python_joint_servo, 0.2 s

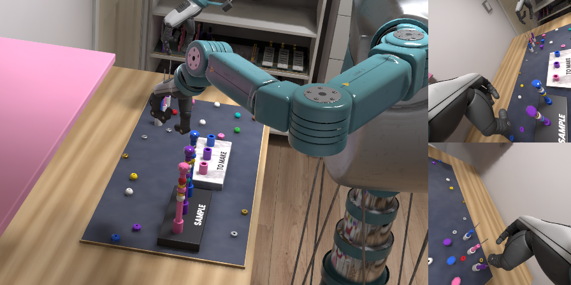R joints 70 58 -67 93 75 -56 2, 555 -302 199, -1 -3 -100, 87 50 -2, 15, tips 15 26 124, 16 68 125, 6 44 75. L joints 88 64 -87 115 76 -53 17, 482 225 242, -1 0 -100, -80 60 1, 16, tips 17 -25 106, 17 -69 107, 6 -44 74. Torso joints 347. Base. Camera 305 1497 939, 6 -87 -49, -99 -12 10
right.servo_j([1.216, 1.021, -1.169, 1.620, 1.305, -0.969, 0.034])
right.gripper.move(0.015)
right.move_thumb(0.015, 0.026, 0.124)
right.move_index(0.016, 0.068, 0.125)
right.move_middle(0.006, 0.044, 0.075)
left.servo_j([1.542, 1.115, -1.513, 2.006, 1.321, -0.926, 0.304])
left.gripper.move(0.016)
left.move_thumb(0.017, -0.025, 0.106)
left.move_index(0.017, -0.069, 0.107)
left.move_middle(0.006, -0.044, 0.074)
torso.move(0.347)
base.move(0.000, 0.000, 0.000)

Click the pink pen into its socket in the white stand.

right.servo_j([1.203, 0.915, -1.190, 1.542, 1.232, -0.942, 0.064])
right.move_thumb(0.015, 0.025, 0.124)
left.servo_j([1.527, 1.096, -1.513, 1.950, 1.368, -0.894, 0.196])
left.move_thumb(0.017, -0.025, 0.107)
left.move_index(0.017, -0.068, 0.108)
